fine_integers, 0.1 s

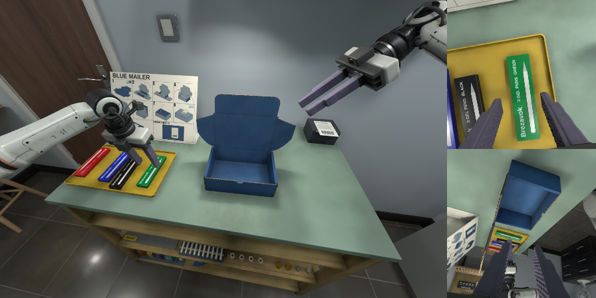R 589 -141 1112, -19 72 -67, -97 -26 0, 36. L 509 363 881, 17 -1 -99, -1 -100 0, 60. Base. Head 10 42. Camera 152 14 1319, 73 13 -67, 17 -98 0
58903,-14129,111205,-19779,15211,8802,3600,50886,36349,88102,31248,-139,2704,6026,0,0,0,1736,7346

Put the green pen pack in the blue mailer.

58941,-14147,111176,-19794,15195,8789,3600,51073,35866,85202,31327,-288,2686,6026,-2,-11,-4,1738,7345
